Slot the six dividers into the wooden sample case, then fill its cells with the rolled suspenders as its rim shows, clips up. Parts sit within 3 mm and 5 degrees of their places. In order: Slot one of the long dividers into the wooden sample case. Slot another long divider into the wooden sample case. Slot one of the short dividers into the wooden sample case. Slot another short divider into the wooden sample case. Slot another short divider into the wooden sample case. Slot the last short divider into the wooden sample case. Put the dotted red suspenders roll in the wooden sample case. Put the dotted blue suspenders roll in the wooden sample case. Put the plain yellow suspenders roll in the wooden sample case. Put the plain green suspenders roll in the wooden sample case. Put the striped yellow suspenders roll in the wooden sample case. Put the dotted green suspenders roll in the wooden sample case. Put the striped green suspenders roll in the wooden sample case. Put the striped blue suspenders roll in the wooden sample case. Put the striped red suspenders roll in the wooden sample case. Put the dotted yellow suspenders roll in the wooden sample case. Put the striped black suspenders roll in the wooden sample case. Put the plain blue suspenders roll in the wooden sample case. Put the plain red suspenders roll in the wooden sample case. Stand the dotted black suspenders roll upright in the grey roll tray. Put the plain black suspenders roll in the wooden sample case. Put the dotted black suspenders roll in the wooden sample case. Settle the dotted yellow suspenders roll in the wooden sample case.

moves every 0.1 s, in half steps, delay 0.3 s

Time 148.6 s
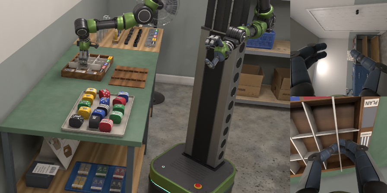C527 R433704741500599489485489402000t500493645i512506646m488507646e513626745 L582631613431484429497598480056t500537635i512465635m488464636e675621724

R502512501
R502506501
hold
R502500499
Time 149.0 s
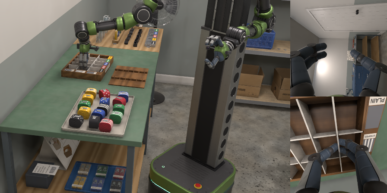C527 R433708741500599489485489402000t500493645i512506647m488507646e512625745 L582631613431484429497598480056t500537635i512465635m488464636e675621724

hold
hold
hold
R502498501t500509496i500491496m500492496
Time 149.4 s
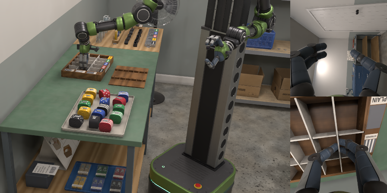C527 R433709741500599489485489402000t500493644i512506646m488507646e511625745 L582631613431484429497598480056t500537635i512465635m488464636e675621724

R502496501t500499500i500499500m500499500
R502494501t500499500i500501500m500501500
R502490499t500498500i500503500m500503500
R502472499t500497500i500504500m500504500
R505452496500498500500t500492500i500509500m500508500
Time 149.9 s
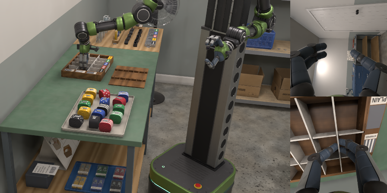C527 R433709741500599489485489402000t500491645i512507647m488508646e511625745 L582631613431484429497598480056t500537635i512465635m488464636e675621724

R515436473500484500500t500484500i500516499m500516500
R530432444501462502500t500481500i500519499m500519500
R545446404502434501500i500515500
R558466377504412501500
